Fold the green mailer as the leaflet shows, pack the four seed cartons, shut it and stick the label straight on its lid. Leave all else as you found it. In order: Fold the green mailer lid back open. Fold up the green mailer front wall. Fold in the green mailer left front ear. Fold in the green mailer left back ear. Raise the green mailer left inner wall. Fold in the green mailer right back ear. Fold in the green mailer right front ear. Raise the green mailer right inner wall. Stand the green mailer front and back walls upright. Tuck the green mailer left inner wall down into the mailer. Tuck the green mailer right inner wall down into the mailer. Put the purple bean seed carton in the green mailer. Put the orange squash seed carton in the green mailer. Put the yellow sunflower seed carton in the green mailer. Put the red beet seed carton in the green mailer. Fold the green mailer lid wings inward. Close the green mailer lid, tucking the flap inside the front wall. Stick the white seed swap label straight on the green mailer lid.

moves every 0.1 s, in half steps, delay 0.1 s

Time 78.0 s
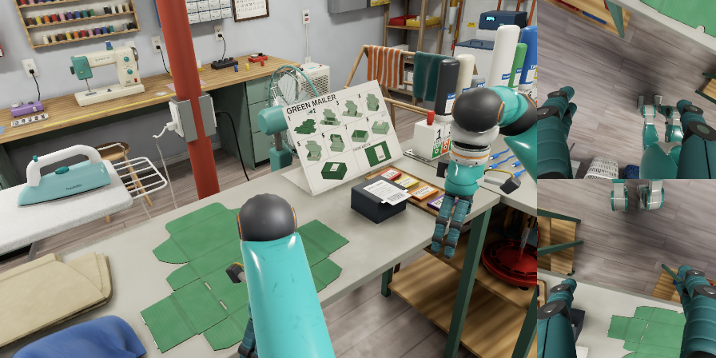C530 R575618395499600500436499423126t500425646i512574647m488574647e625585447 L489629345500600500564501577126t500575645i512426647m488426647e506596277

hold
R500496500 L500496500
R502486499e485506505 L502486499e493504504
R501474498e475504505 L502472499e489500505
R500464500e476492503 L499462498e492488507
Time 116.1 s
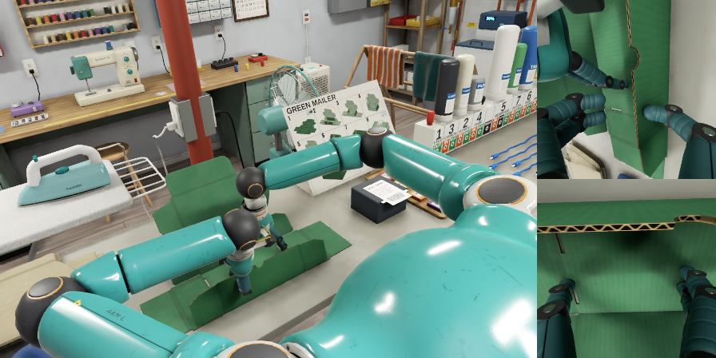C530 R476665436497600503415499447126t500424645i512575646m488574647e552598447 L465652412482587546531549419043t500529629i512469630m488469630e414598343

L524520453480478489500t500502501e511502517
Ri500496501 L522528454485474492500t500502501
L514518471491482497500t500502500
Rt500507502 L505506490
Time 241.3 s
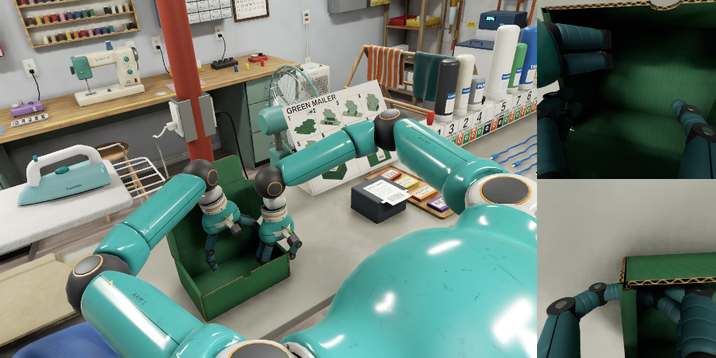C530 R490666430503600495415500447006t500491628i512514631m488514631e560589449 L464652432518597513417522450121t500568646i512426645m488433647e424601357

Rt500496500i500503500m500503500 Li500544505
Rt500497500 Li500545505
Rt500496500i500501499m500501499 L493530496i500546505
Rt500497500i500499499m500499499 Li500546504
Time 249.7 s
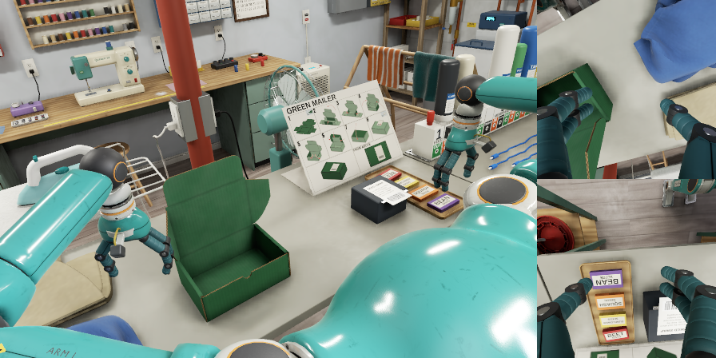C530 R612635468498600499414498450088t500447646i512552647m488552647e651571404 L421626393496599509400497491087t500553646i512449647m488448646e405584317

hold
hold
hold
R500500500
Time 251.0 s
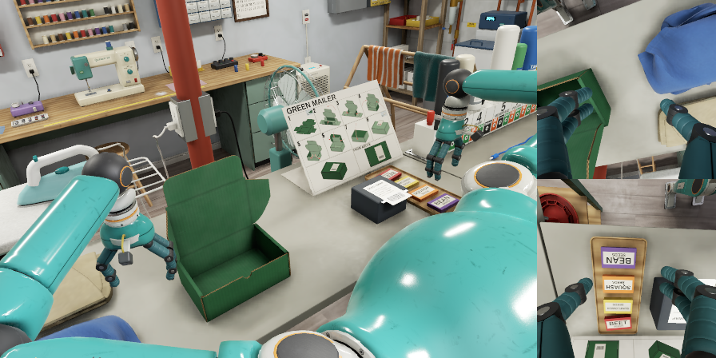C530 R609636485499600499420498440088t500447646i512552647m488552647e651571423 L424626387495599509402496480087t500553646i512449647m488448646e417584310

hold
hold
hold
hold
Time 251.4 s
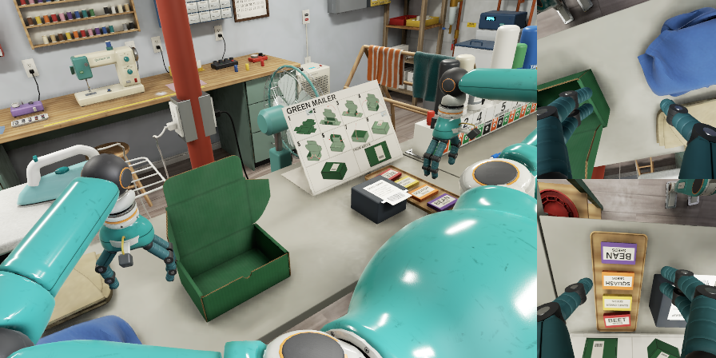C530 R608635486499600499420498439088t500447646i512552647m488552647e651571424 L424626386495599509402497479087t500553646i512449647m488448646e418584309

R511538501500506500500t500502500i500498500m500498500
R520576498500512500500t500505500
R526590496500514500500t500502500
R525588499500512500500t500503500i500498500m500498500
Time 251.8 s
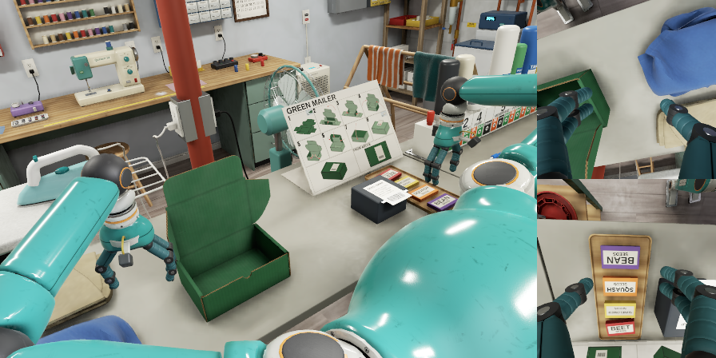C530 R610643486499600499418498443085t500449646i512551647m488551647e651571424 L424626387495599509402497479087t500553646i512449647m488448646e418584309

R516576499500508500500t500499500i500499500m500499500
R506560500i500501500
R502540499i500501500
R500522500
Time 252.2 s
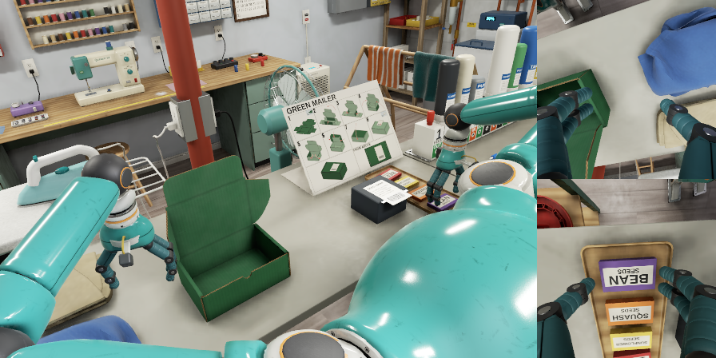C530 R614660485499600498415498448083t500450646i512549647m488550647e650571427 L424626387495599509402497479087t500553646i512449647m488448646e418584309

R500514500
R500514500m500501500
Rm500501500
hold
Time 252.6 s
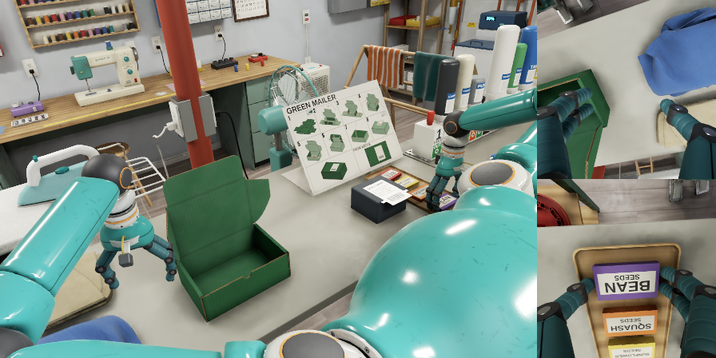C530 R614664485499600499415498448083t500450646i512550647m488550647e649571428 L424626387495599509402497479087t500553646i512449647m488448646e418584309

Rt500499500
hold
Rt500504500i500496500m500496500
Rt500511500i500488500m500488500
Rt500507500i500494500m500494500
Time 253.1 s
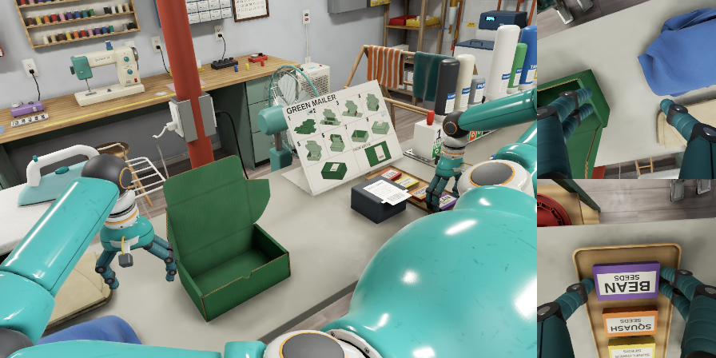C530 R614664485499600499415499448083t500450645i512550647m488550647e649571428 L424626387495599509402497479087t500553646i512449647m488448646e418584309

Rt500503500i500499500m500499500
Rt500507500i500498500m500498500
Rt500510500i500496500m500496500
Rm500495500
Rt500512500i500493500m500493500
R499504498t500511500
hold
Ri500493500m500493500
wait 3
R499502498
R499492498e507506494
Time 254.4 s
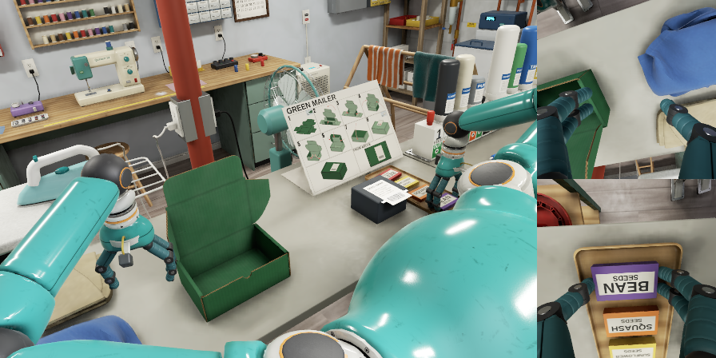C530 R614664485499600499415499448077t500452645i512546647m488546647e649571428 L424626387495599509402497479087t500553646i512449647m488448646e418584309

R500480500
R498472501
R498472501
R500482500
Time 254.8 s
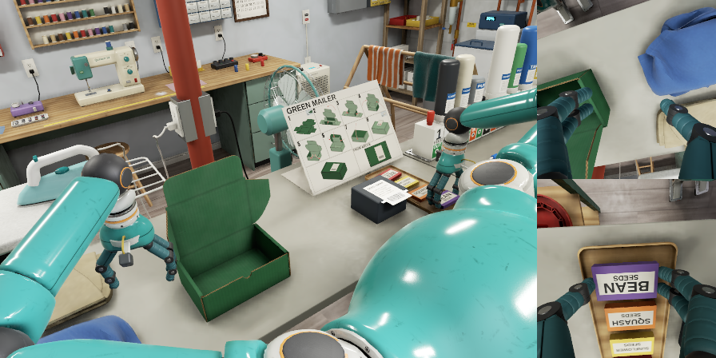C530 R614661485499600499415498448077t500452645i512546647m488546647e650572427 L424626387495599509402497479087t500553646i512449647m488448646e418584309

hold
hold
hold
R495458497 Lt500490500i500509500m500509500
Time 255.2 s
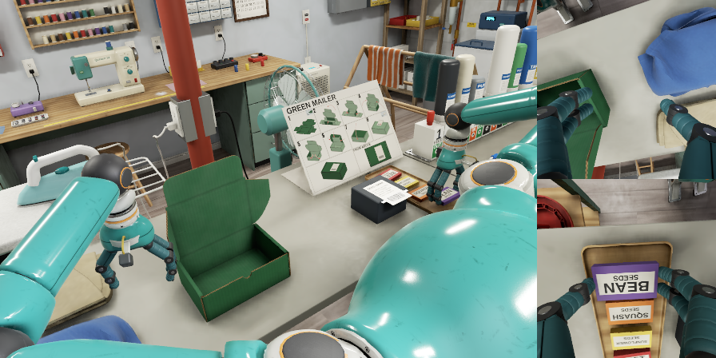C530 R614658485499600499415498448077t500452645i512546647m488546647e650572426 L424626387495599509402497479087t500553646i512449647m488448646e418584309

R488418495 Lt500487500i500512500m500512500
R471412488 Li500512500m500512500
R451428481 Lt500494500i500512500m500512500
R432452474e497504509 Lt500497500i500505500m500505500
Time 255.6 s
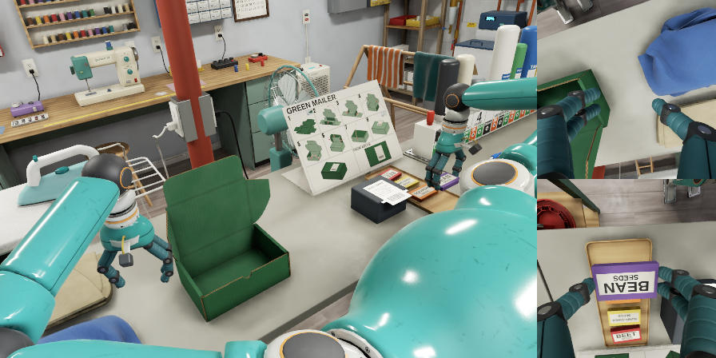C530 R609643483498600499414498448077t500452645i512546647m488546647e652570423 L424626387495599509402497479064t500541646i512460647m488460646e418583309

R420474470e490508522 Lt500497500i500505500m500505500
R413490465 Lt500496500i500503500m500503500
R410498464 Lt500495500
R408502465 Lt500497500
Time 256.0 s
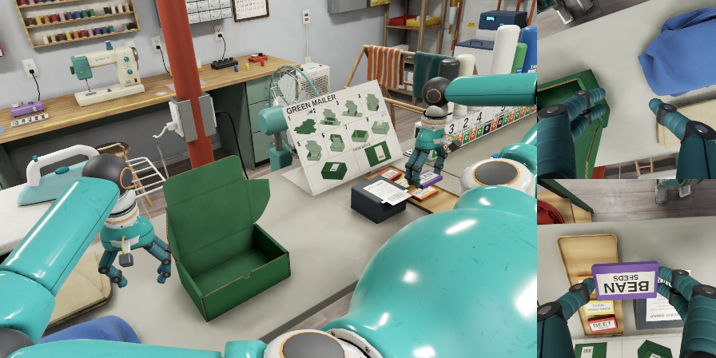C530 R591638476498600499415498448077t500452645i512546647m488546647e650571427 L424626387495599508402497479054t500537646i512466647m488466647e418584309

R409502467500498500500 Lt500494499i500505499m500505499
R410502464 Lt500499500i500501500m500501500
R410500464 Li500499500
R408500465
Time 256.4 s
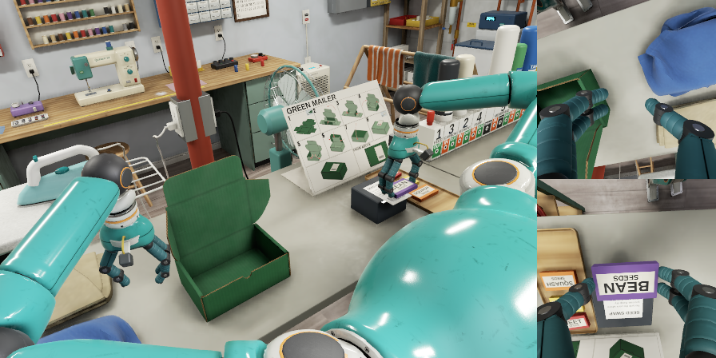C530 R571638468499600499415498447077t500452645i512546647m488546647e642571437 L424626387495599508402497479048t500533645i512469646m488468646e418584309

R409500467500500500500 Li500499500
R411500466
R411500466
R408502465e421506549
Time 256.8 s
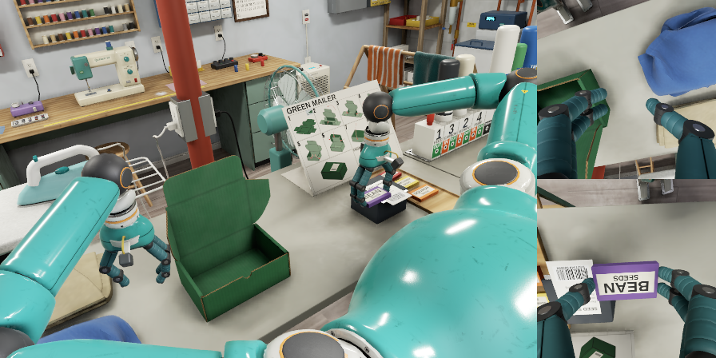C530 R551638461499600499415498447077t500452645i512546647m488546647e629573449 L424626387495599508402496479049t500534646i512467646m488468646e418584309

R408500465e413500543
R409500467500498500500
R409500467
R409500467
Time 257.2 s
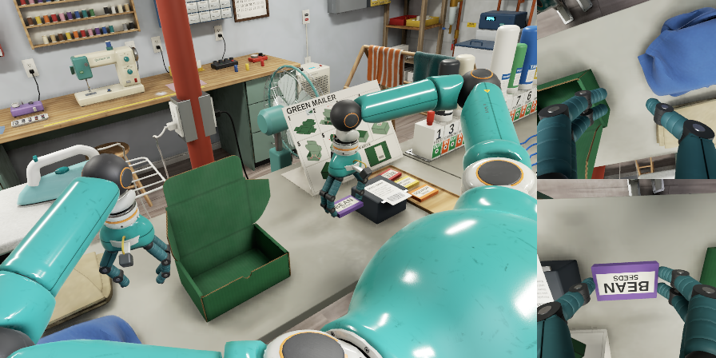C530 R531638453499600499415498447077t500452645i512546647m488546647e609574459 L424626387495599508402496479049t500534646i512467646m488468646e418584309

R410500464
R410500464e405498510
R409500467
R409500467
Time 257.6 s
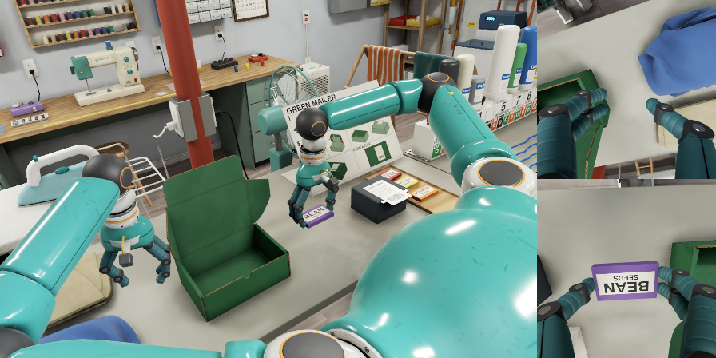C530 R511638445499600499415498447077t500452645i512546647m488546647e587575463 L424626387495600508402496479049t500534646i512467646m488468646e418584309

R409500467
R408502465
R408502465
R409500467e410498470
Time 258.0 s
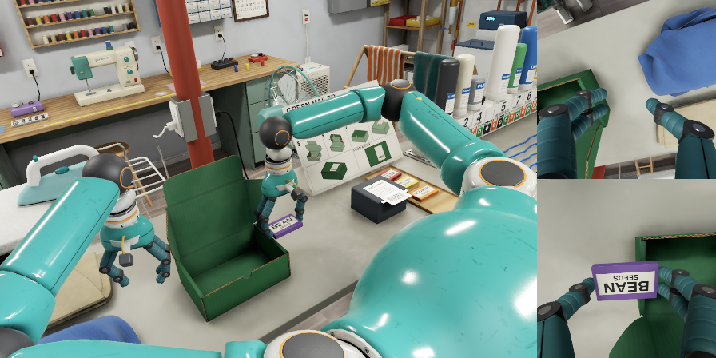C530 R491639437499600498415498447077t500452645i512546647m488546647e566576461 L424626387495599508402496479049t500534646i512467646m488468646e418584309

R408500465
R410504464501498502500
R416514464
R432534466
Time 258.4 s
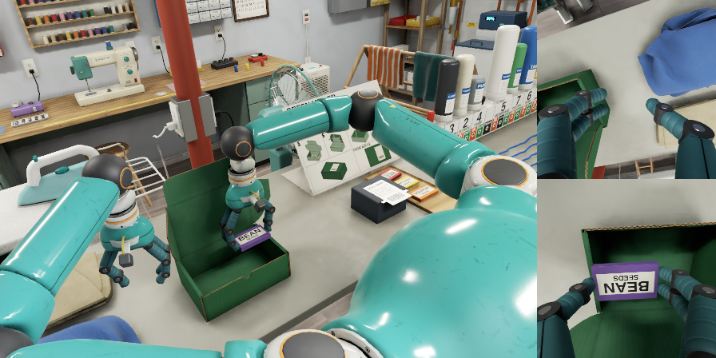C530 R471640429499600498416498446077t500452645i512546647m488546647e546577453 L424626387495600508402497479049t500534646i512467646m488468646e418583309

R450560473
R475582487e471540486
R493590496e486540496
R500570500
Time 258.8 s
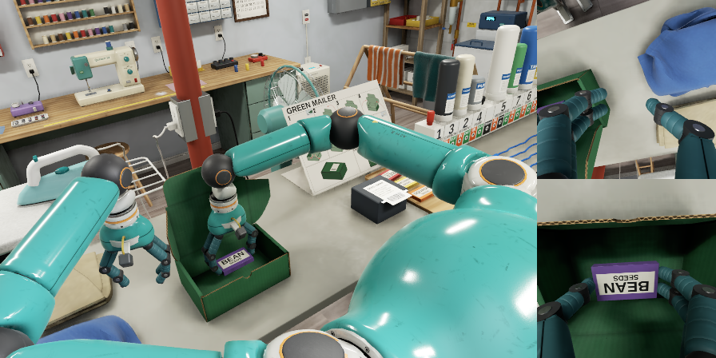C530 R462654424499600499416498446077t500452645i512546647m488546647e534585447 L424626387495599508402497479049t500534646i512467646m488468646e418583309

R500544500
R500526500
R502518501
R502510501
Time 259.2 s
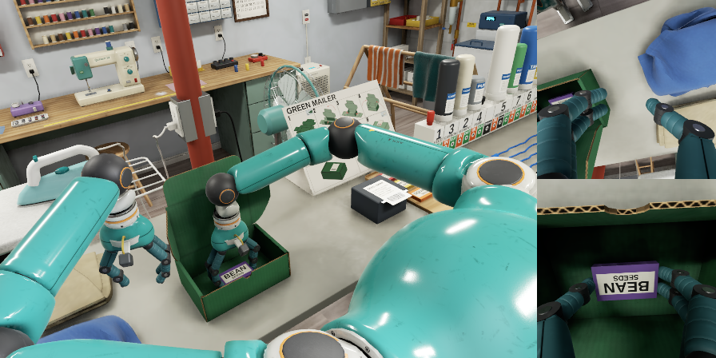C530 R462663424498600498416498446077t500452645i512546647m488546647e534590447 L424626387495599509402497479049t500534646i512467646m488468646e418583309

R500504500
hold
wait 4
R498498501 L498500501
hold
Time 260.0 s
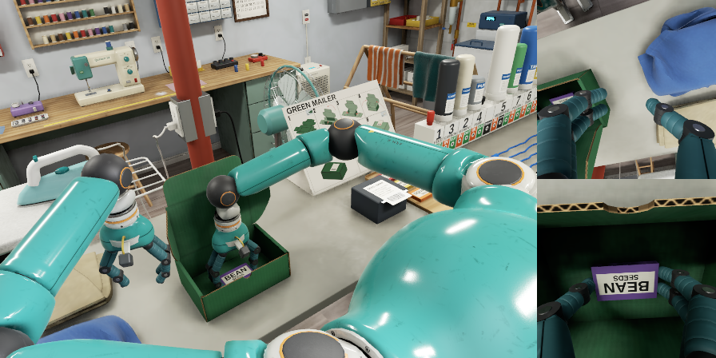C530 R462664424498600499416498446077t500452645i512546647m488546647e534591447 L424626387495599509402497479049t500534646i512467646m488468646e418583309

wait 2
Rt500505500i500496500m500496500
Rt500501500i500500501m500500501
Rt500498500i500502500m500502500
Rt500497500i500503500m500503500
Rt500496500i500503500m500503500
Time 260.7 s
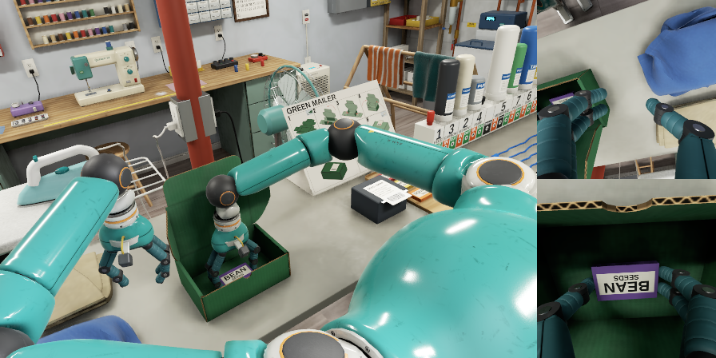C530 R462664424498600499416498446080t500451645i512548647m488548647e533591447 L424626387495599509402497479049t500534646i512467646m488468646e418583309

Rt500495500i500505500m500505500
Rt500497500i500504500
hold
hold
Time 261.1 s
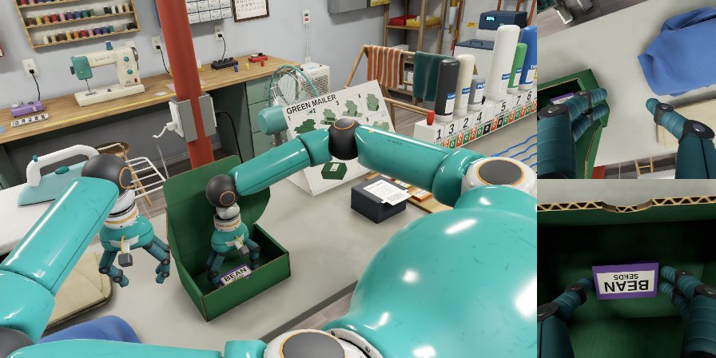C530 R462664424498600499416498446089t500446646i512553647m488553647e533591447 L424626387495599509402497479049t500534646i512467646m488468646e418583309

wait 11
R500490500
R500472500
R502448501
R505424503
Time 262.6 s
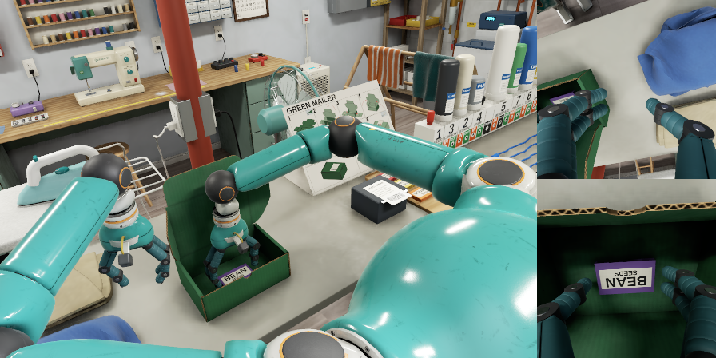C530 R462660424498600499416498446090t500446646i512553647m488553647e534590447 L424626387495599509402497479049t500534646i512467646m488468646e418583309

R514414506t500501500i500499500m500499500e514452506
R531420514e529450514
R551438523
R568460534
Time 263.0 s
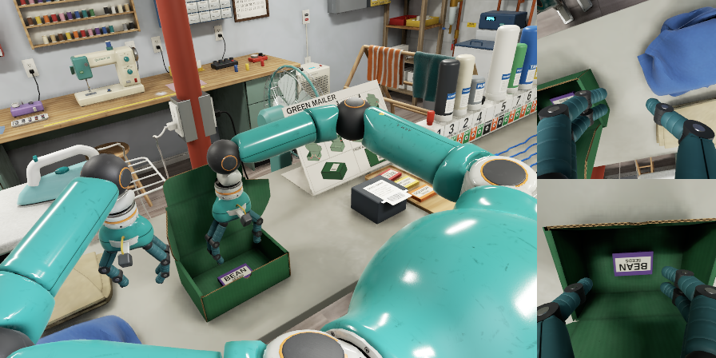C530 R467642426498600499416497446088t500447645i512552647m488553647e538580449 L424626387495599509402497479049t500534646i512467646m488468646e418584309

R581482541
R584494544499500498500
R586498545e584490531
R586500545
